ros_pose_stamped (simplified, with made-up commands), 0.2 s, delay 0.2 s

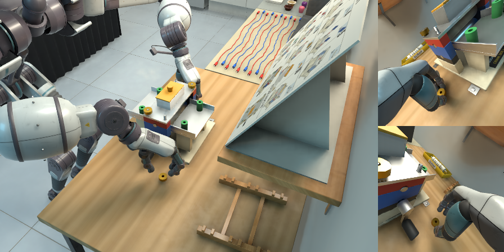R 775 -204 857, 1 0 -100, 91 41 0, 42, tips 21 27 153, 34 90 155, 9 90 154. L 665 189 820, -1 -1 -100, -91 40 1, 16, tips 21 -40 152, 34 -76 154, 9 -75 154. Base. Camera 1121 -715 1607, -32 65 -68, 89 45 1
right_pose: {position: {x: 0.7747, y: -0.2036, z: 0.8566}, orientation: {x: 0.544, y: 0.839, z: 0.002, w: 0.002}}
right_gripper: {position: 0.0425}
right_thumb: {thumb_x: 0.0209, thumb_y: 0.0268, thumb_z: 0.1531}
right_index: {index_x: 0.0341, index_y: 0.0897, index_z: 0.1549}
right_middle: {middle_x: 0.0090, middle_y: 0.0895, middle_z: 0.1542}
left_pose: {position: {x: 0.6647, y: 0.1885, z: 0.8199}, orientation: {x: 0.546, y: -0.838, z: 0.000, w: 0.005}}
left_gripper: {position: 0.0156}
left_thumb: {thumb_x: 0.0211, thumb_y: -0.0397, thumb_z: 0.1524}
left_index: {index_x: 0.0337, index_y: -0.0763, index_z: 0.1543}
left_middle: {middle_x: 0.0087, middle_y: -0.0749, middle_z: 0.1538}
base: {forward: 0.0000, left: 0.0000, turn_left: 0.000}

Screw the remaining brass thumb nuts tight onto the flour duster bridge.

right_pose: {position: {x: 0.7755, y: -0.2023, z: 0.8332}, orientation: {x: 0.544, y: 0.839, z: 0.004, w: 0.003}}
right_gripper: {position: 0.0417}
right_thumb: {thumb_x: 0.0209, thumb_y: 0.0271, thumb_z: 0.1531}
right_index: {index_x: 0.0341, index_y: 0.0882, index_z: 0.1548}
right_middle: {middle_x: 0.0091, middle_y: 0.0896, middle_z: 0.1542}
left_pose: {position: {x: 0.6647, y: 0.1888, z: 0.8189}, orientation: {x: 0.546, y: -0.838, z: -0.001, w: 0.006}}
left_gripper: {position: 0.0006}
left_thumb: {thumb_x: 0.0243, thumb_y: -0.0646, thumb_z: 0.1434}
left_index: {index_x: 0.0311, index_y: -0.0627, index_z: 0.1497}
left_middle: {middle_x: 0.0085, middle_y: -0.0650, middle_z: 0.1489}
base: {forward: 0.0001, left: 0.0000, turn_left: 0.000}
